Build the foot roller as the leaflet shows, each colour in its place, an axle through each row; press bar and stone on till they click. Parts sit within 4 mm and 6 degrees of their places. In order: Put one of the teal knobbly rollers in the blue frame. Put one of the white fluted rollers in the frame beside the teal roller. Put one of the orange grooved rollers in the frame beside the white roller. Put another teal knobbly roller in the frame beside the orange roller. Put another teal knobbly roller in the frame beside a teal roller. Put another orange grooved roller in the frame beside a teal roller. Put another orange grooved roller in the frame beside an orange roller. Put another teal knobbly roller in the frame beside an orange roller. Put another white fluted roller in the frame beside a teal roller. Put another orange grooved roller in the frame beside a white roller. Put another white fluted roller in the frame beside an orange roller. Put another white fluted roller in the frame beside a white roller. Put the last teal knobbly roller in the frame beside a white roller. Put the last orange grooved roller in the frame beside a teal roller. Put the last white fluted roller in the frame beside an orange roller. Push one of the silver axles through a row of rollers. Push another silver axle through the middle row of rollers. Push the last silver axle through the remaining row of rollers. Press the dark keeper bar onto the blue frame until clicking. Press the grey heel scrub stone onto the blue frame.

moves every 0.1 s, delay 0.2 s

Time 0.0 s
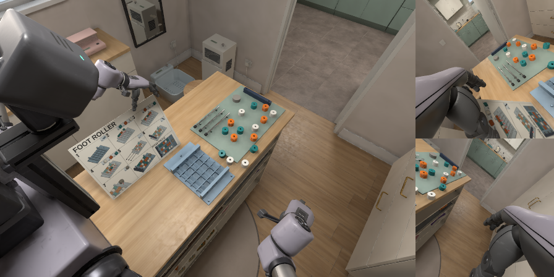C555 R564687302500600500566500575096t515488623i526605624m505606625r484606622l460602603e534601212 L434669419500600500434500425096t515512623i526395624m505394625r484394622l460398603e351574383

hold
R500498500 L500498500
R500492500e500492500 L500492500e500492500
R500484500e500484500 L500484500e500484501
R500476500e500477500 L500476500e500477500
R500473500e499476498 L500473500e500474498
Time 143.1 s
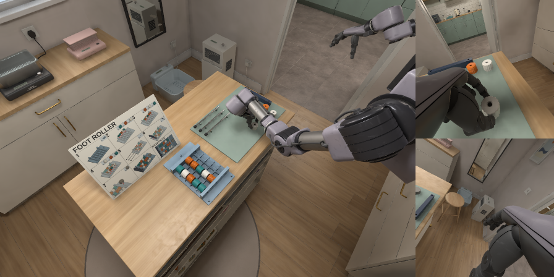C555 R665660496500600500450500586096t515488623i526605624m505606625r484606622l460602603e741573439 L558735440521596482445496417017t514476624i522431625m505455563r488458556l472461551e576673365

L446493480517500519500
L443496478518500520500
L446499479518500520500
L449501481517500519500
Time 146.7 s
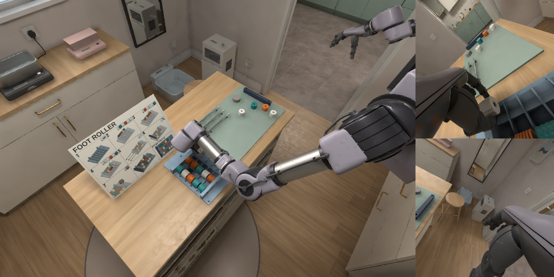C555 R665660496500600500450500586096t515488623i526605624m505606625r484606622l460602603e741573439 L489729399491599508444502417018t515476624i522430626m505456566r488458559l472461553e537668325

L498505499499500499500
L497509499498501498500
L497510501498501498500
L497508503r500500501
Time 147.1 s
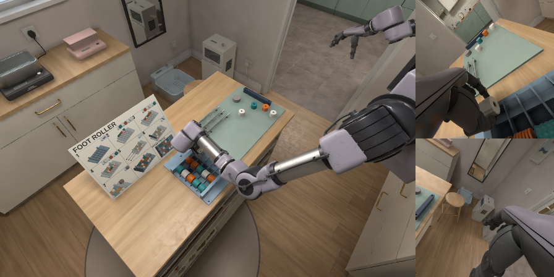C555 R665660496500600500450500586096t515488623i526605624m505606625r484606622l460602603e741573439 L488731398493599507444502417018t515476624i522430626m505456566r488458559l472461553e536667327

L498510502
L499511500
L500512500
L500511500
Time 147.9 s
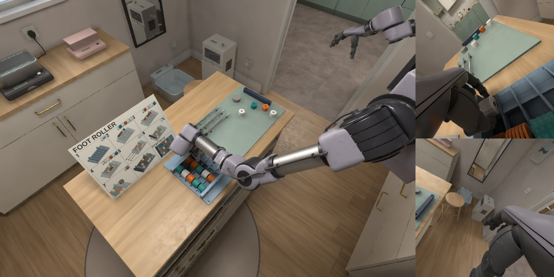C555 R664660496500600500450500586096t515488623i526605624m505606625r484606622l460602603e741573439 L487738399493600506444501417018t515477624i522431626m505456566r488458559l472461553e537667333

Lt500497500i500503500
Lt500499500i500499500
Lt500501500
Li500499500
Lt500501500i500499500
Lt500501500i500498500
Lt501505500i501495500
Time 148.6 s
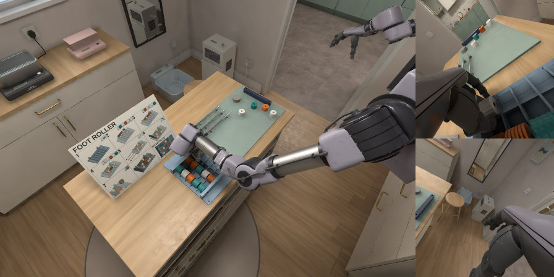C555 R665660496500600500450500586096t515488623i526605624m505606625r484606622l460602603e741573439 L488738399493600506444501417021t515478624i523429626m505456566r488458559l472461553e537667333

Lt501508500i501492500m500500504r500501503l500501503
Lt500507500m500500506r500501505l500501504
Lm500500506r500501505l500501504
Ll500501503
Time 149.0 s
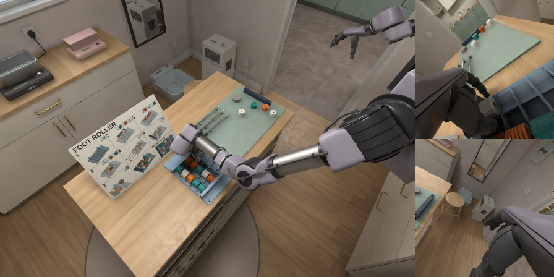C555 R665660496500600500450500586096t515488623i526605624m505606625r484606622l460602603e741573439 L488738399493600506444501417030t516484624i523423626m505456569r489459561l473461555e537667333

Lm500500502r500501502
hold
Ll500500501
L501494501
L503482504
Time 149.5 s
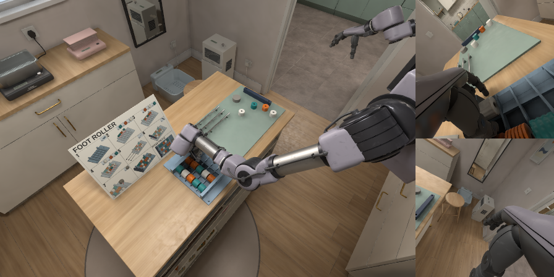C555 R665660496500600500450500586096t515488623i526605624m505606625r484606622l460602603e741573439 L488738399493600506444501417033t515487624i523421626m505456574r489460566l473463559e537667333

L509476513499497498500
L518479525498491495500
L528488537498486492500
L534494544498483491500
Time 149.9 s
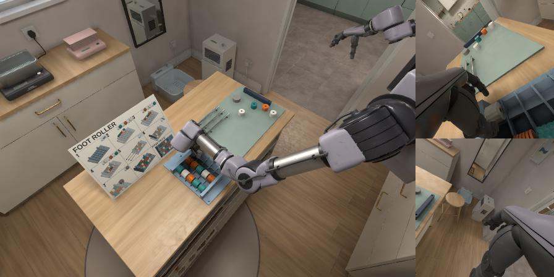C555 R664660496500600500450500586096t515488623i526605624m505606625r484606622l460602603e741573439 L490731402495600505446502416034t515487624i523421626m505456574r489460566l473462560e538668332

L537497548497482490500
L537499549497482490500
L537499550497481490500
L538500549497481490500
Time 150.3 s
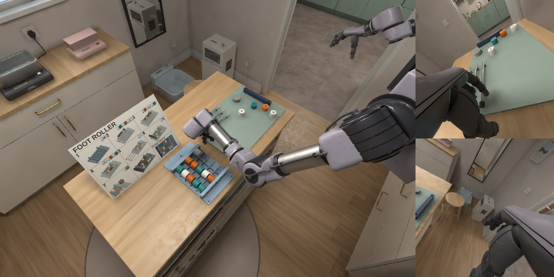C555 R665660496500600500450500586096t515488623i526605624m505606625r484606622l460602603e741573439 L504729420507600501468504405034t515487624i523421626m505456574r489460566l473462560e548672343

L537500549497482490500
L537500549497482491500
L536500546497482491500
L534500543497483492500
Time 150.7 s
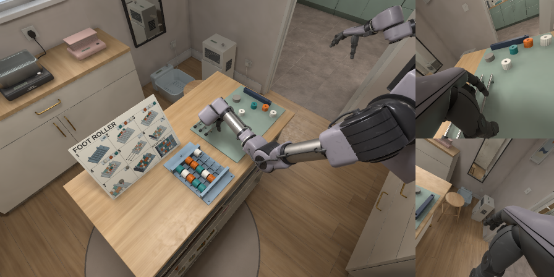C555 R665660496500600500450500586096t515488623i526605624m505606625r484606622l460602603e741573439 L520729441522598501495502400034t515487624i523421626m505456574r489460566l473462560e560672358

L530501538497486493500
L526500534498487493500
L523500529499489494500
L520500525499493497500
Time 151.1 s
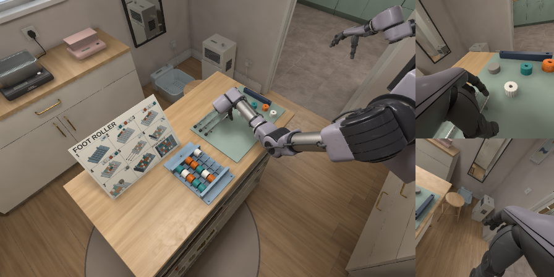C555 R665660496500600500450500586096t515488623i526605624m505606625r484606622l460602603e741573439 L534729458533594502517497402034t515487624i523421626m505456574r489460566l473462560e568668370

L514500518499496499500
hold
L501500501
hold
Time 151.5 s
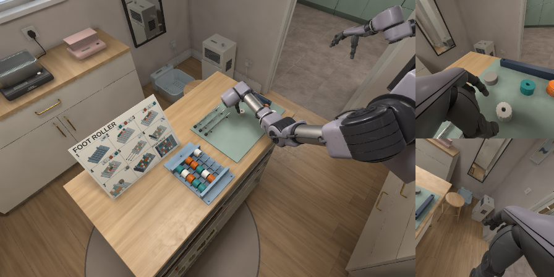C555 R665660496500600500450500586096t515488623i526605624m505606625r484606622l460602603e741573439 L541729467537593504527494404034t515487624i523421626m505456574r489460566l473462560e571665376

L500500500
L504504500
L510510502501500500500
L514516502
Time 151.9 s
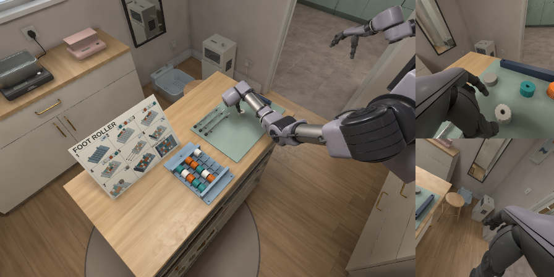C555 R664660496500600500450500586096t515488623i526605624m505606625r484606622l460602603e741573439 L541729467537593505527494404034t515487624i523421626m505456574r489460566l473462560e572665376

L513519502
L508519501
L504517501
L501513500
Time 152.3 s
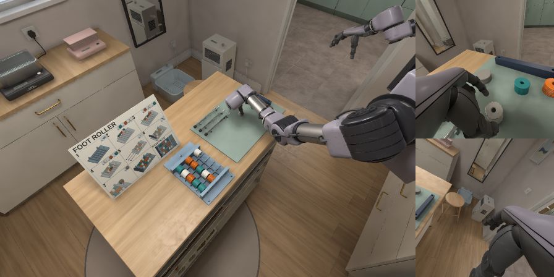C555 R665660496500600500450500586096t515488623i526605624m505606625r484606622l460602603e741573439 L546736468537593505527495404034t515487624i523421626m505456574r489460566l473462560e573664377

hold
L500501500
hold
hold
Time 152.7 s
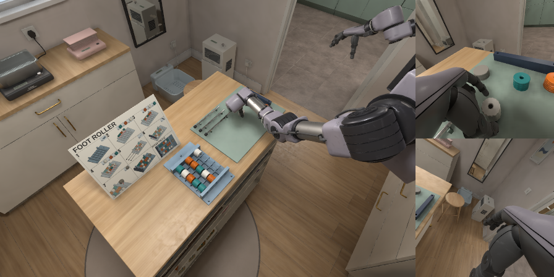C555 R665660496500600500450500586096t515488623i526605624m505606625r484606622l460602603e741573439 L547739468537593505527495404034t515487624i523421626m505456574r489460566l473462560e572663378

Lt500497500i500504500
Lt500493500i500507500
Lt500490500i499510500
Lt500489500i500506500
Lt500496500i500506500
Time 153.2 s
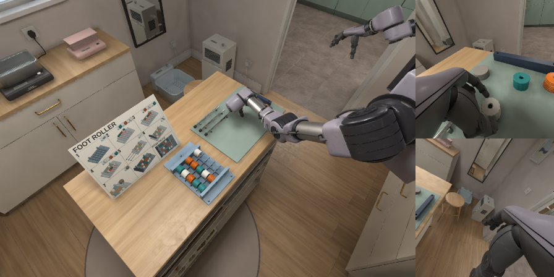C555 R665660496500600500450500586096t515488623i526605624m505606625r484606622l460602603e741573439 L547740468537593505527495404024t515481625i523427626m505456574r489460566l473462560e572663378

Lt500501500i500502500
Lt500498499i499507498r500500499l500500499
Lt501491498i499510497m500500497r500500497l500500497
Lt501488497i499511497
